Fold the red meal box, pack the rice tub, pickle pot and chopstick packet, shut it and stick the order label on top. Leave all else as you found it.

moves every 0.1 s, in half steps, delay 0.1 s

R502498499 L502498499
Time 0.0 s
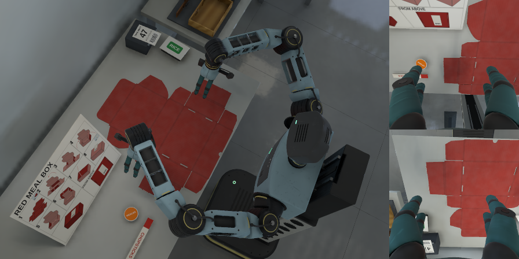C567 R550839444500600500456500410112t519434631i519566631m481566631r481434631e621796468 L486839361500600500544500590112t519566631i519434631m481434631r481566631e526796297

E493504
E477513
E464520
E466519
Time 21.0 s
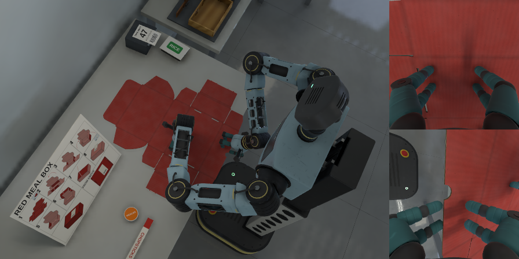C567 R578898396453587518419450531033t519475609i519525610m481525610r481475610e597818455 L527893396500600500545500589072t519544631i519456631m481456631r481545631e523820322

R487454517500506500500e515486526
R482452524500512500500e509478527
R479450535500514500500e509468532 Lt500502500
R474452547498514497500r500502498
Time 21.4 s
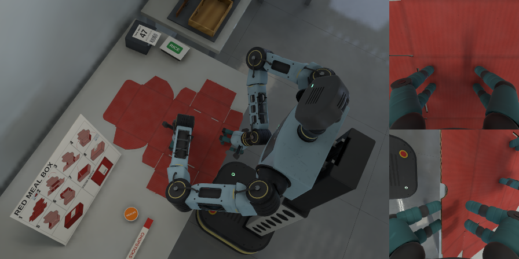C567 R577892398454587519420450533034t519474610i519525610m481525610r481474611e600816459 L527893396499600500545500589072t519545631i519456631m481457631r481545631e523820322

R470456552498512492500
R465460551496508489500i500499499m500499499r500502499 Lm500497501
R457466546494504485500t500503499i500496498m500496498r500504499
R449474539493500483500t500504498i500494497m500494497r500505498
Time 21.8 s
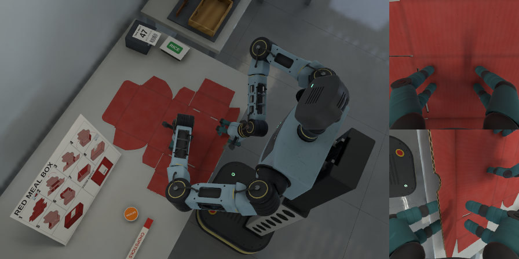C567 R573884406458589521421453540034t519474610i519525609m481525609r481474610e603810466 L527893396499600500545500589073t519545631i519456631m481457630r481546631e524820322

R443484533492500482500i500496498m500496498e507456524
R442492531491500480500r500503498e502462515
R441502530488500479500t500501500i500500501m500500501r500501500e499468510
R441510530487500478500i500501501m500501501r500499500
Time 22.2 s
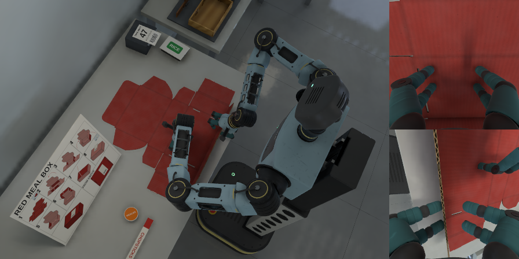C567 R565881412468593517417464542028t519476609i519520607m481520607r481477609e604803470 L526893396499600500545500590073t519545631i519456631m481457631r481546631e523820322

R444518528487500478500i500502501m500502501r500499501
R450522525489500481500
R462522518492500486500r500499501
R472518512495500491500t500500499i500501501m500501501
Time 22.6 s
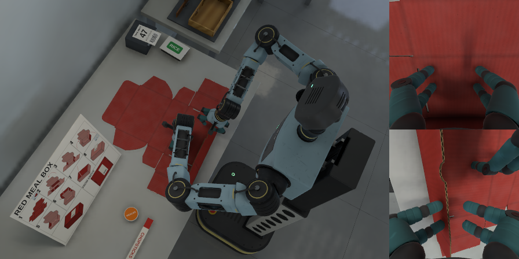C567 R556884416480597510413477544029t519476609i519521608m481521608r481476609e604800470 L526893396499600500545500590073t519545631i519456631m481457631r481546631e523820322

R483512507t500501500
Rt500501500i500501501m500501501
R503496498502502503500
R520480491505502509500
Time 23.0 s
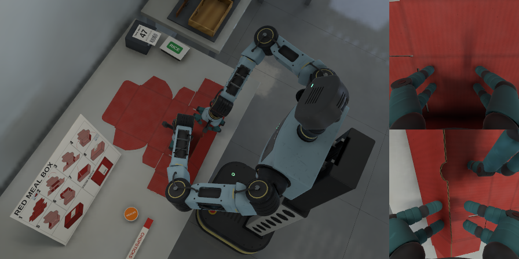C567 R553886417483598508412482544031t519475609i519522609m481522609r481475610e603801469 L526893396499600500545500590073t519545631i519456631m481457631r481546630e523820322

R534464483509500516500
R541454479510500522500t500501500i500503501m500503501
R543446478510500522500
R539440480508502518500e502476508
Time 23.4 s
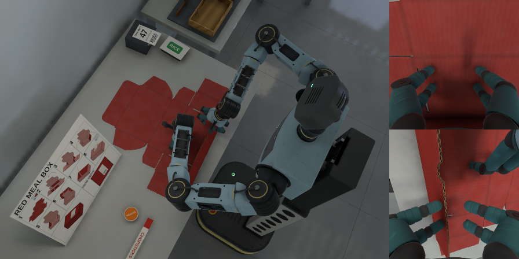C567 R558881415476596512414473543032t519475610i519523609m481523609r481475610e605800471 L526893396499600500545500590073t519545631i519456631m481457631r481546630e523820322

R541446490502488508500t500499500r500499500
R545462506491466496500
R552478518482446485500t500498501i500502501m500502501r500498501
R558486524476434479500
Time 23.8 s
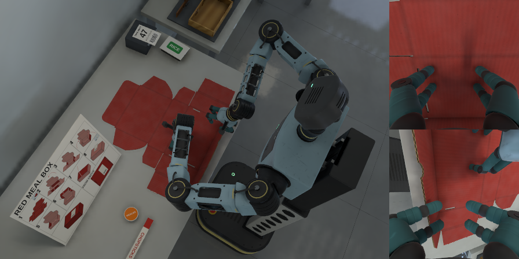C567 R564872413469594511413467537034t519475610i519525610m481525610r481475610e608795474 L526893396500600500545500590073t519545631i519456631m481457631r481546630e523820322

R557488527474430478500t500498502i500502502m500502502r500498502
R557490527472428479500
R557494530472428484500t500498502i500502502m500502502r500498502
R556498532473428490500
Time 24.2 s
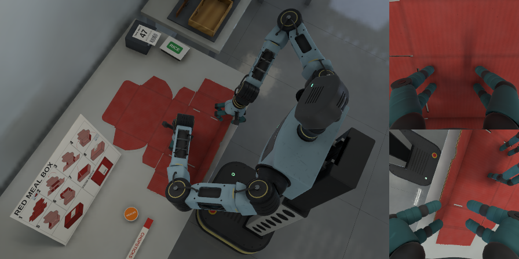C567 R576870418482597485402482500038t519473612i519527612m481527612r481473612e629787483 L527893396500600500545500589073t519545631i519456631m481457631r481546630e523820322

R559506538477428500500t500497502i500503502m500503502r500497502
R560514544477428509500r500498502e611510505
R561522550478428518500t500496503i500504503m500504503r500496503e620524495
R564530555479428524500e620522488
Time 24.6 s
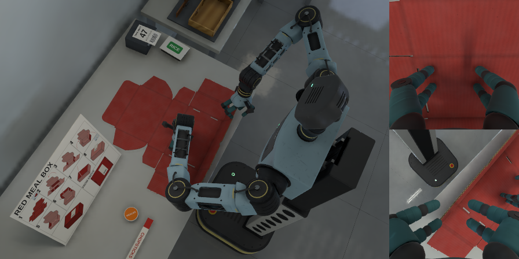C567 R586871424492594467410479463043t519470614i519530614m481530614r481470614e648788484 L527893396500600500545500589073t519545631i519456631m481457631r481546630e523820322

R562536552483430531500t500496503i500505503m500505503r500495503e607518482
R555542542489436537500t500497502
R540552525496442544500t500496503i500505503m500505503r500495503
R524564505505452553500
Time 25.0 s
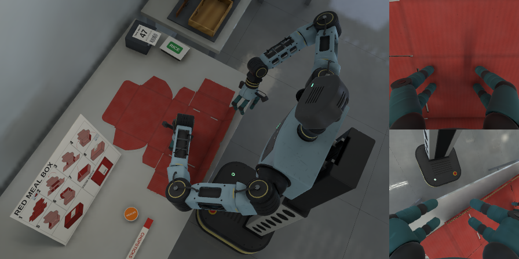C567 R595876431491589456432462438051t519466617i519533616m481533616r481467616e661790482 L527893396500600500545500589073t519545631i519456631m481457631r481546631e523820322

R509558492509464548500
R504538491507480533500i500501501m500501501r500499501
hold
hold
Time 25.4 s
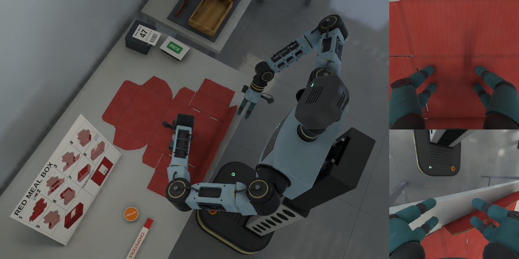C567 R598885432479587455459450424057t519463619i519537619m481537619r481463619e666792480 L527893396500600500545500589073t519545631i519456631m481457631r481546631e523820322

hold
hold
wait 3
R496502498
hold
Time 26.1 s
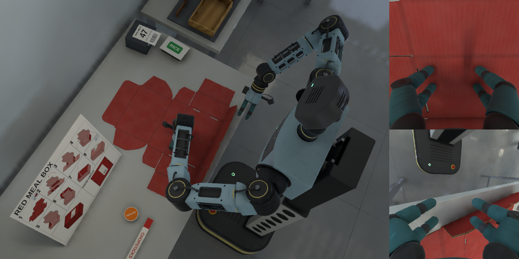C567 R598886432477586455461449423057t519463619i519537619m481537619r481463619e666792480 L527893396500600500545500589073t519545631i519456631m481457631r481546631e523820322

hold
hold
R493510504502496499500
R486520515502494499500
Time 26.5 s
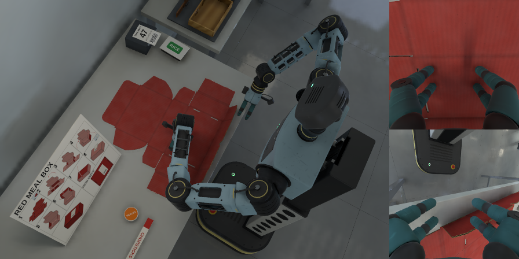C567 R598886432477586455461449423057t519463619i519537619m481537619r481463619e666792480 L527893396500600500545500589073t519545631i519456631m481457631r481546631e523820322

R473520534
R462512550
R446504550
R428500539
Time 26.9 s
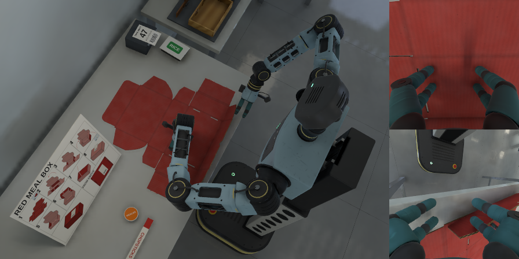C567 R594889438479587455463450422057t519463619i519537619m481537619r481463619e660793482 L527893396499600500545500589073t519545631i519456631m481457631r481546631e523820322

R415498517500500500500
R406494494
R410490469
R419486452
